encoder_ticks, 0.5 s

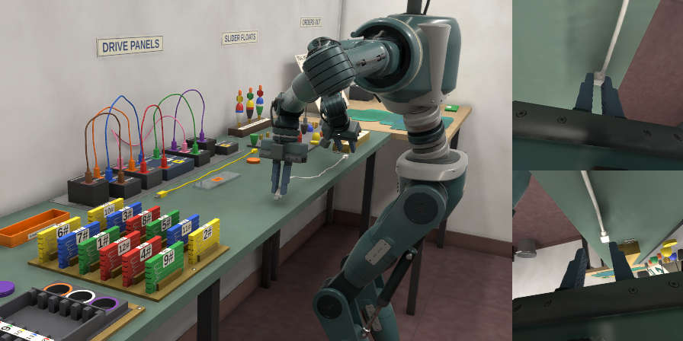R joints 85 4 -123 120 91 -101 32, 222 -143 847, -3 -69 -73, 100 -4 -1, 34. L joints 89 88 -123 140 58 -78 -33, 242 355 839, -1 18 -98, -100 2 1, 13. Torso joints 397. Base. Camera -287 1636 1282, 40 -87 -28, -90 -43 4
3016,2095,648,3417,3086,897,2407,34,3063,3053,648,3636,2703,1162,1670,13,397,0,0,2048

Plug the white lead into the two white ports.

3008,2079,647,3405,3093,890,2415,34,3062,3104,657,3615,2705,1175,1595,0,397,0,0,2048
